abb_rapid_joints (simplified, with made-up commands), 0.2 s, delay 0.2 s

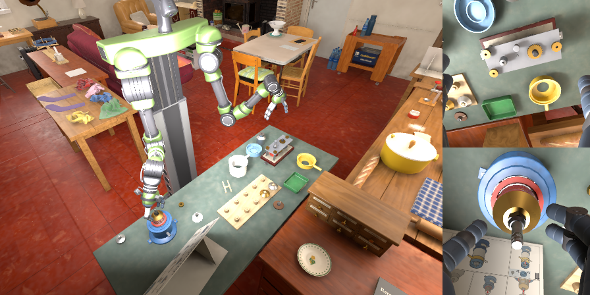R joints 28 -11 130 -22 -85 -150, 361 -421 942, -1 -1 -100, -45 89 0, 60, tips 0 -39 146, 12 38 147, -12 38 147. L joints 35 9 133 -23 -106 -158, 385 480 1067, 0 0 -100, 34 94 0, 126, tips 0 75 145, 12 -74 147, -12 -74 147. Torso joints 666. Base. Camera 1036 -610 1875, -55 51 -66, 70 71 -3
T_ROB_R: MoveAbsJ [28.3,-10.7,129.8,-22.3,-85.0,-150.3], v10, fine, tool0;
T_ROB_R: g_MoveTo 60.3;
T_ROB_R: Set_thumb [0.0,-39.2,145.6];
T_ROB_R: Set_index [11.5,38.2,146.6];
T_ROB_R: Set_middle [-11.5,38.3,147.1];
T_ROB_L: MoveAbsJ [34.7,9.4,132.8,-22.7,-106.3,-158.2], v10, fine, tool0;
T_ROB_L: g_MoveTo 126.1;
T_ROB_L: Set_thumb [0.0,75.2,145.4];
T_ROB_L: Set_index [11.5,-74.1,146.5];
T_ROB_L: Set_middle [-11.5,-74.1,146.5];
Set_torso [665.7];
Set_base [0.0,0.0,0.0];

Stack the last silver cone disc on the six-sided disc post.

T_ROB_R: MoveAbsJ [18.2,-4.1,130.8,-25.3,-94.6,-148.1], v300, fine, tool0;
T_ROB_R: g_MoveTo 62.8;
T_ROB_R: Set_thumb [0.0,-40.7,145.6];
T_ROB_R: Set_index [11.5,39.2,146.6];
T_ROB_R: Set_middle [-11.5,39.3,147.1];
T_ROB_L: MoveAbsJ [34.7,9.4,132.7,-22.7,-106.3,-158.2], v10, fine, tool0;
Set_base [-0.1,0.1,0.0];
